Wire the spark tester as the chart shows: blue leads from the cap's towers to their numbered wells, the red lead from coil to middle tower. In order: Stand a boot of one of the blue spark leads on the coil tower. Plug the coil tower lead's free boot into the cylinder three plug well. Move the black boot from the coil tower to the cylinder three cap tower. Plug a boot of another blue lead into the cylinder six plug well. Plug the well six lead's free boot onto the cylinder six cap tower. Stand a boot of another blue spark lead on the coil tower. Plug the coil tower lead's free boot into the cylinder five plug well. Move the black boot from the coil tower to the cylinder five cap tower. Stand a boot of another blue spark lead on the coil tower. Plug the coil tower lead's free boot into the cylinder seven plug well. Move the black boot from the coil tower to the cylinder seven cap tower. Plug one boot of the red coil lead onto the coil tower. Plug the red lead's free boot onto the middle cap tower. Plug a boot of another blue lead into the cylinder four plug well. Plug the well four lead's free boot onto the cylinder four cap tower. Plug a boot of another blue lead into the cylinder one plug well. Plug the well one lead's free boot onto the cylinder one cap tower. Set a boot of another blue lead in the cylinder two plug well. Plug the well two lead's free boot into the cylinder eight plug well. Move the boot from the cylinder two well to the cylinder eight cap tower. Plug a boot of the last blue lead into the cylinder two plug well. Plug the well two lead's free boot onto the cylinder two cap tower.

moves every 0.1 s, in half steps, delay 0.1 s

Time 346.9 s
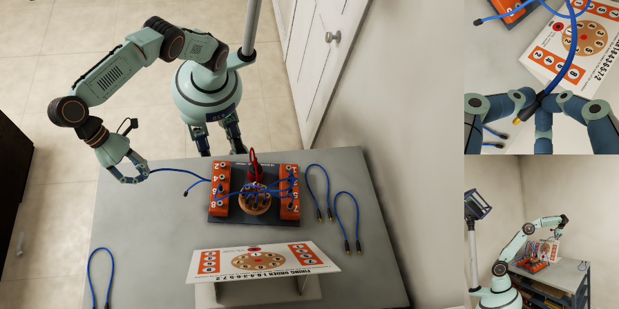C561 R438711352554580474526455415005t500485644i504506643m494506642e449674441

hold
hold
hold
hold
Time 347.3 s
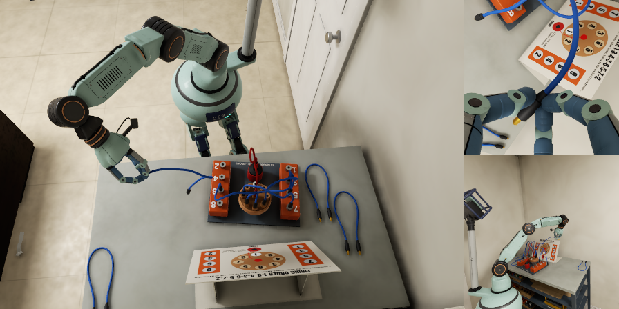C561 R438711352554580474526455415005t500485644i504506643m494506642e449674441

hold
hold
hold
hold
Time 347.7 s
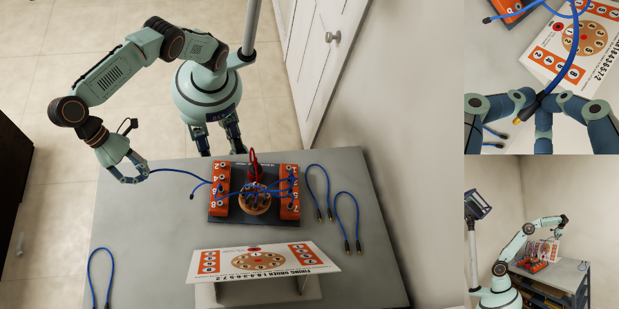C561 R438711352554580474526455415005t500485644i504506643m494506642e449674441

hold
hold
hold
hold
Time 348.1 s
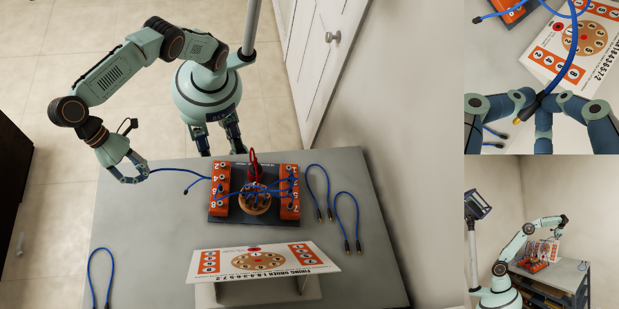C561 R438711352554580474526455415005t500485644i504506643m494506642e449674441

hold
hold
hold
hold
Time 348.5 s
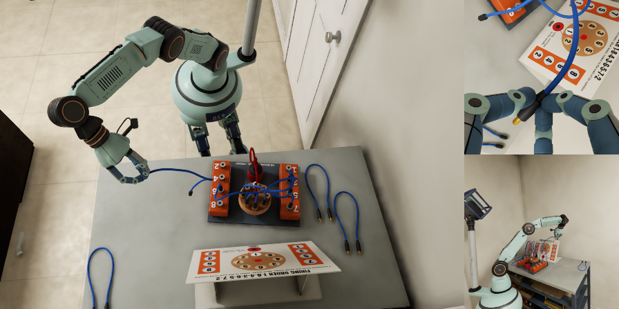C561 R438711352554580474526455415005t500485644i504506643m494506642e449674441

hold
hold
hold
hold
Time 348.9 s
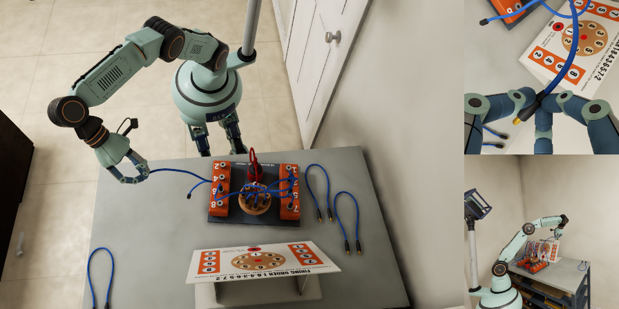C561 R438711352554580474526455415005t500485644i504506643m494506642e449674441

hold
hold
hold
hold
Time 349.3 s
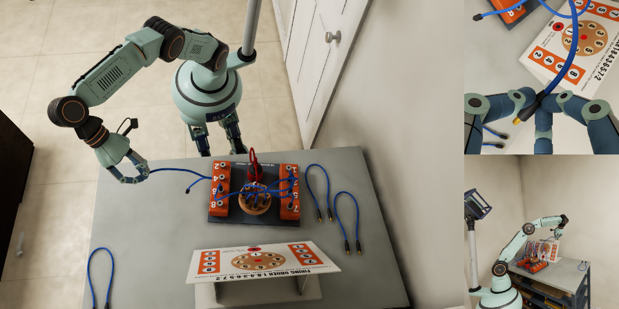C561 R438711352554580474526455415005t500485644i504506643m494506642e449674441

hold
hold
hold
R505500531499502494500
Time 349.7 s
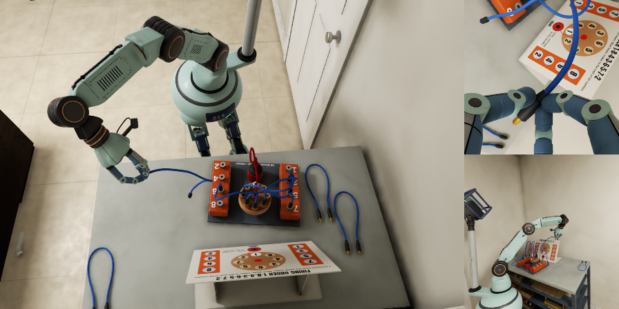C561 R438711352554580474526455415005t500485644i504506643m494506642e449674441

R508500561497502490500
R511498575497502490500
R511498575497502490500
R512500582497502488500
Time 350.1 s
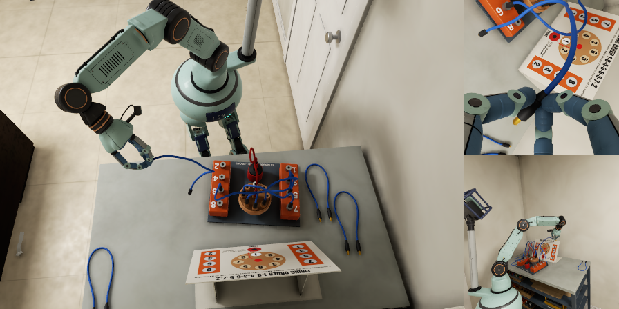C561 R440711364559576471522451416005t500485644i504506643m494506642e453666451

R513500592497502486500
R516500606498502484500
R519500616496502481500
R521500613496502481500
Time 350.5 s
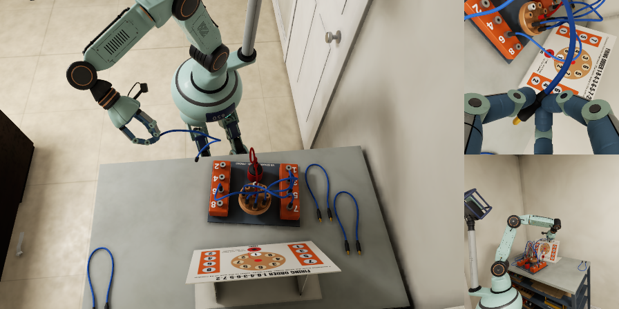C561 R443711382565569468515447417005t500485644i504506643m494506642e460656465

R526500605498502482500
R533502592498500482500
R541502576498500482500
R548502559498500482500
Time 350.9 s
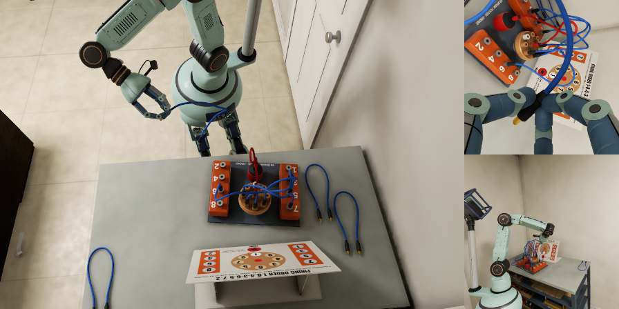C561 R450712407574556463504441419005t500485644i504506643m494506642e469651478

R556504544498500484500
R564504526498500484500
R571504509498500484500
R579506492499500486500
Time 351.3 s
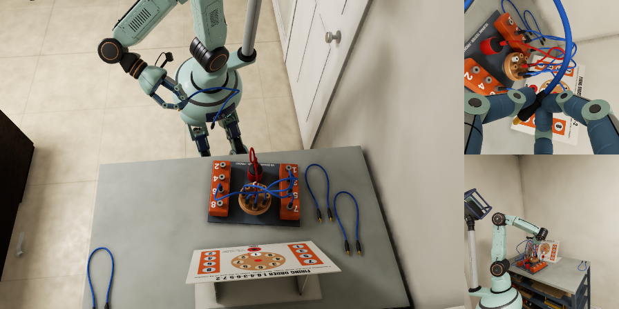C561 R463712415580545461495439421005t500485644i504506643m494506642e477650484

R587506478499500486500
R588504468497502488500
R588504463497502488500
R586506462497502488500
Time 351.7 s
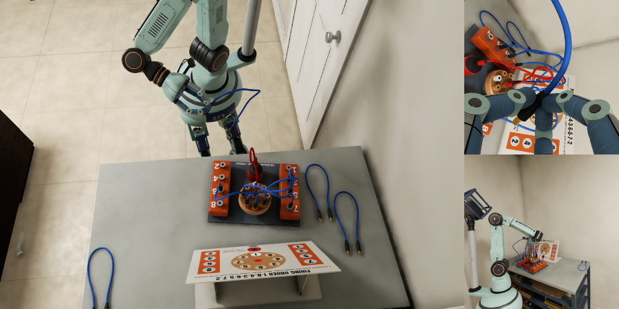C561 R482713410584537459489439422005t500485644i504506643m494506642e483649489

R580506464497502488500
R580504464497500488500
R578504466497500490500
R557504475499502492500
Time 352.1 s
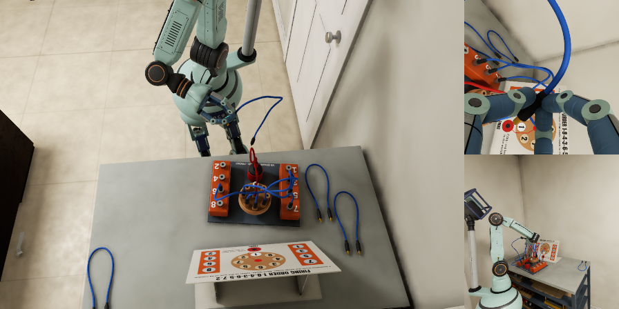C561 R500714402587528459483439423005t500485644i504506643m494506642e483649490

R532502485
R511500493
Rt500529480i470479468m528481473
Rt500524485i475482476m523484480
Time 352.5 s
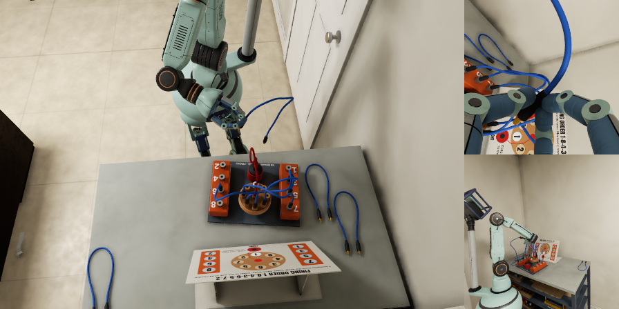C561 R507714399587526458481439423005t500485644i504506643m494506642e483649490

Rt500524486m522484481
hold
hold
Rm523484480
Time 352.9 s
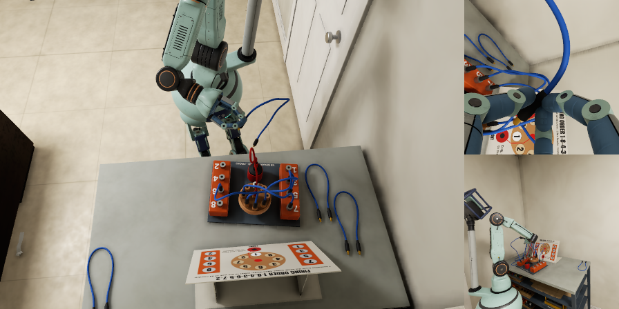C561 R506714399587526458481439423005t500484645i504506643m494506642e483649490

Rt500525485
hold
hold
hold
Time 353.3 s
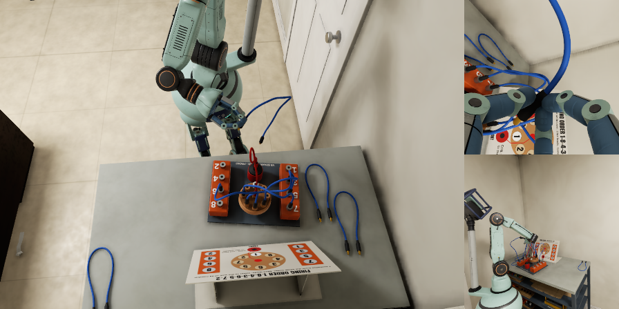C561 R506714399587526458481439423005t500484645i504506643m494506642e483649490

hold
hold
hold
hold
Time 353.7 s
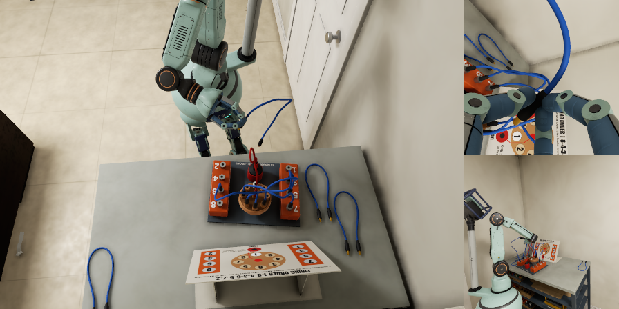C561 R506714399587526458481439423005t500484645i504506643m494506642e483649490

hold
hold
hold
hold
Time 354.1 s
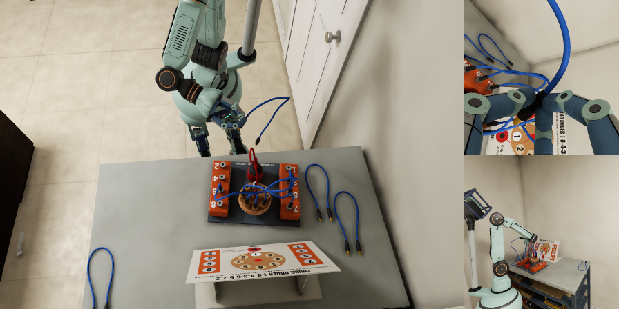C561 R506714399587526458481439423005t500484645i504506643m494506642e483649490

hold
hold
hold
hold
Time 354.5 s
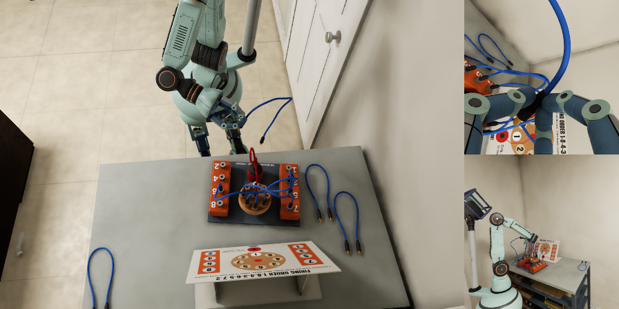C561 R506714399587526458481439423005t500484645i504506643m494506642e483649490

hold
hold
hold
hold
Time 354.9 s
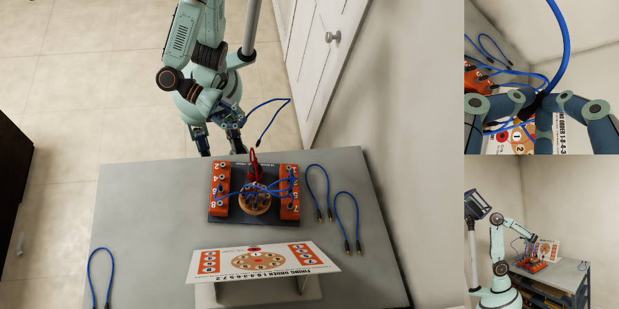C561 R506714399587526458481439423005t500484645i504506643m494506642e483649490

hold
hold
hold
hold
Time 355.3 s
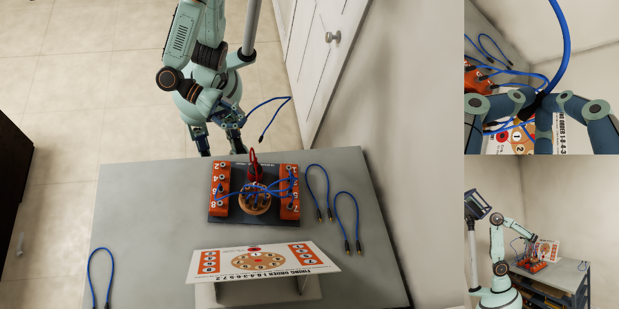C561 R506714399587526458481439423005t500484645i504506643m494506642e483649490

hold
hold
hold
hold
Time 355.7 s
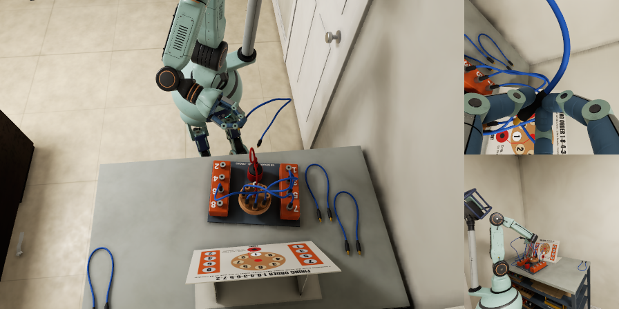C561 R506714399587526458481439423005t500484645i504506643m494506642e483649490

hold
hold
hold
hold
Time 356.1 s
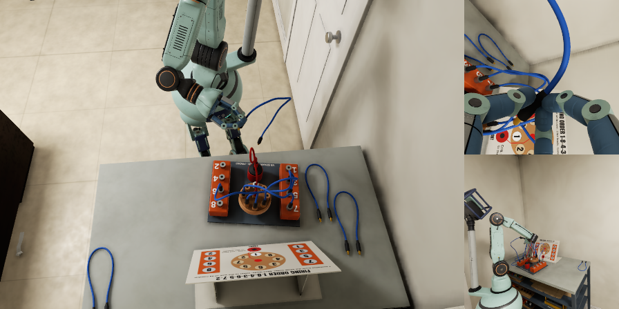C561 R506714399587526458481439423005t500484645i504506643m494506642e483649490

hold
hold
hold
hold
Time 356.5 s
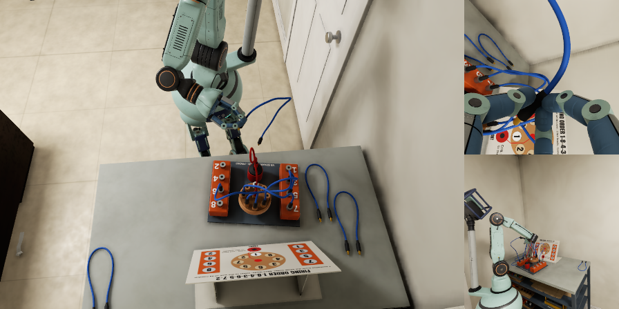C561 R506714399587526458481439423005t500484645i504506643m494506642e483649490

hold
R500514500500500498500
R498530500
R496538500500500496500t500526484i473480473m524483478
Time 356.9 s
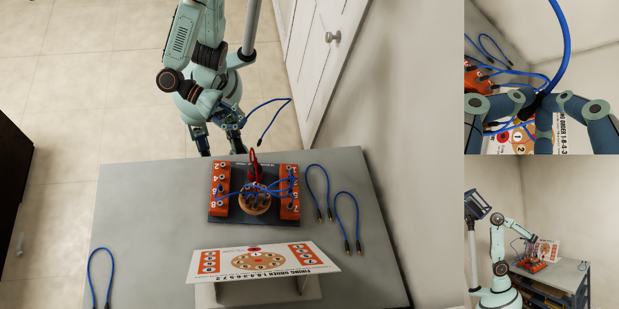C561 R506717400587525458481439423005t500484645i504506643m494506642e482649489

R496540500501500494500t500530480i470479468m528481473
R496548500501502492500t500532477i467477463m531480468
R498556500501502490500t500534475i466476459m532479465
R498562500503502490500i466476460
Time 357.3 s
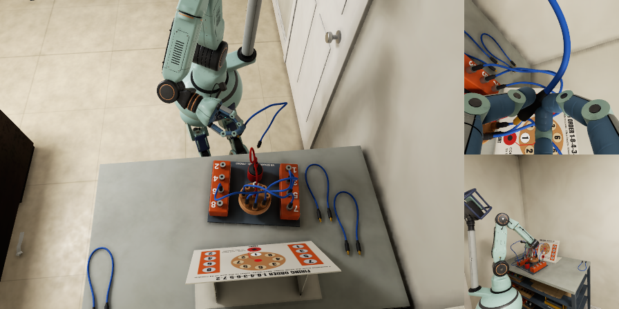C561 R506726399588521457477440423005t500485644i504506643m494506642e479650481

R498564500503504488500
R498568502505504486500
R498568500505506486500
R494570497507510487500
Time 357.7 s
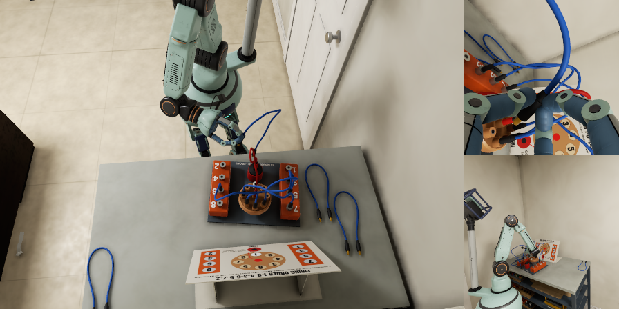C561 R505740399588514455469445422005t500485644i504506643m494506642e472655465

R490572495510512483500t500532478i468477464m530480469
R487572493512514479500t500527483i472480472m525482476
R481568490514518477500t500524485i475481476m523484480
R475562487517522474500
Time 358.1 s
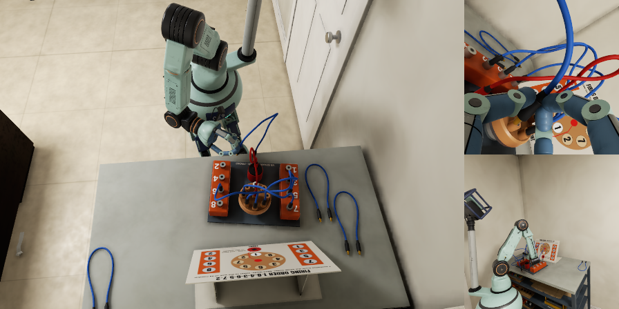C561 R503756398585505447454456422005t500485644i504506643m494506642e464666446

R471554485517524472500
R470548481517524474500
R468540479514522477500
R468532481510518485500
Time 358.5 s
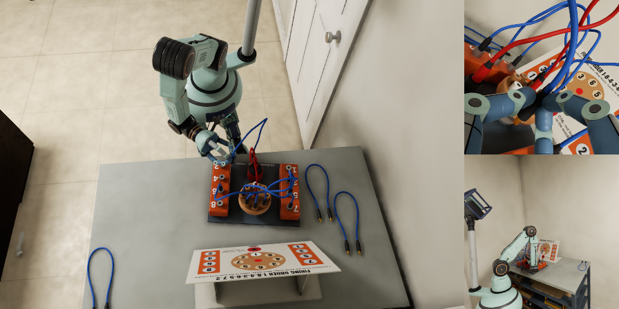C561 R496767393574496433435477428005t500485644i504506644m494506642e457682430

R470524483507514491500
R472516483504510498500
R474512483502508504500
R479508488501504506500
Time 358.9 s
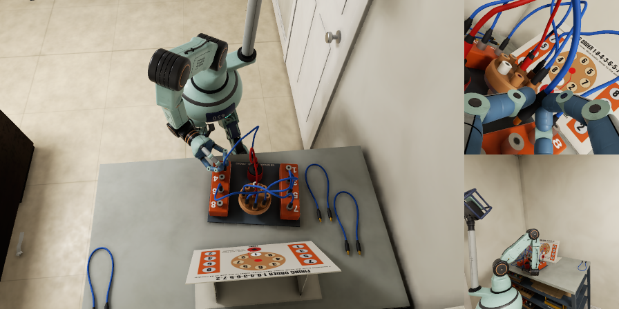C561 R489772389568496426427483434005t500485644i504506644m494506642e453689426

R487506493501502506500
R494502495500500504500
R498500498500500502500
R500500500
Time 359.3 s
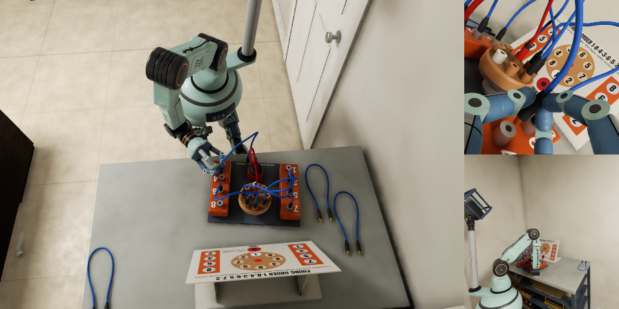C561 R487773388567498426427481435005t500485644i504506644m494506642e451688427

hold
hold
R502510498498500498500
R504518498
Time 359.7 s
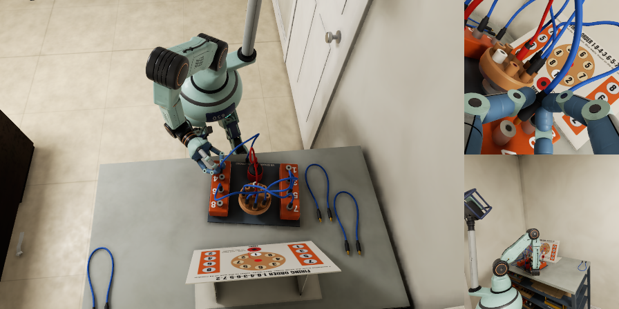C561 R487773388567498426427481435005t500485644i504506644m494506642e451688427

R502516496498500498500
R500510498
R500508500
R502508498
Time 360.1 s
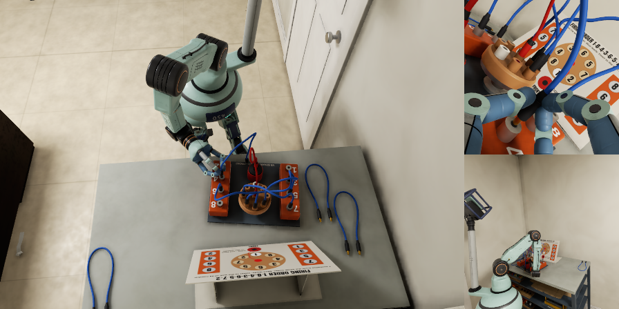C561 R487777387567497426426481435005t500485644i504506644m494506642e451693424

R502508498
R500508500
hold
Rt500528482i471479470m526482475
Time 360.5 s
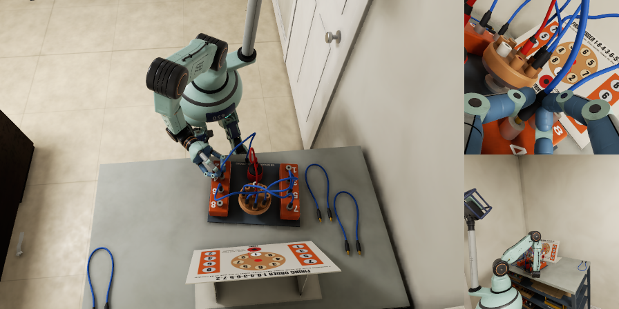C561 R487778387567496426426481435005t500485644i504506644m494506642e451694423

Rt500531479i468478465m529480470
Rt500533475i466476459m532479465
hold
Rt500533476
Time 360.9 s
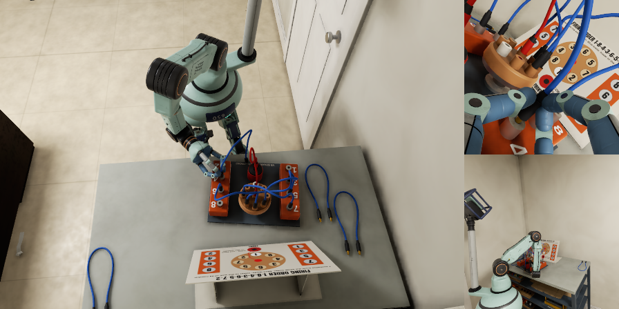C561 R487778387567496426426481435005t500485644i504507643m494507642e450695423

hold
hold
R500506500
R500510500
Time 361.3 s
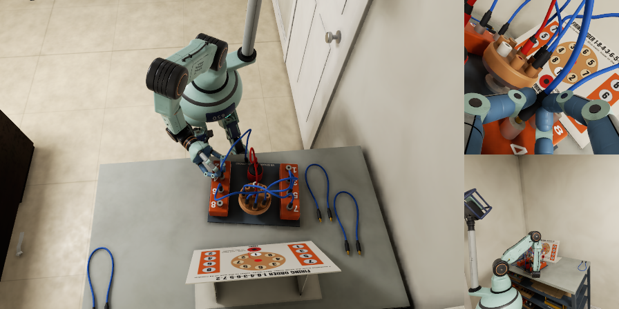C561 R487778387567496426426481435005t500485644i504507643m494507642e450695423

R500512500
R500512500
R500514502
R500518502
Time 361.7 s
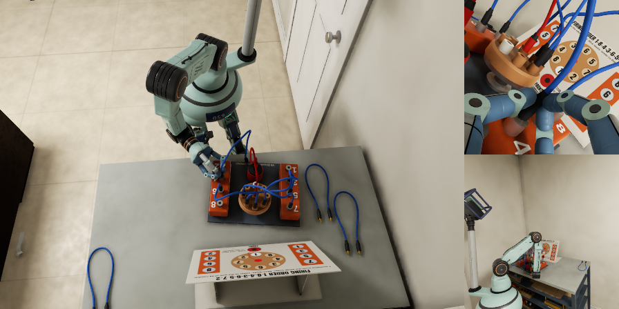C561 R487780387567496426426481435005t500485644i504507643m495507642e450697422

R500518500
R500518500
hold
hold
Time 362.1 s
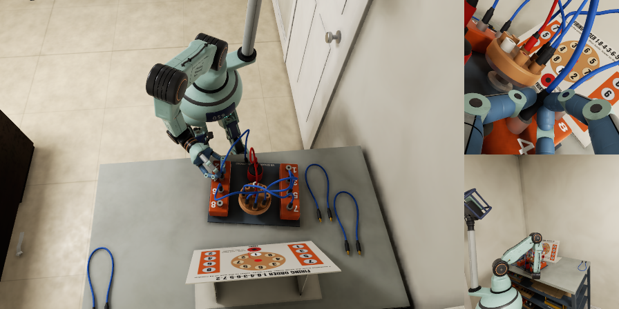C561 R487781387567495426426481435005t500486644i506507644m496507642e450699421

hold
hold
hold
hold
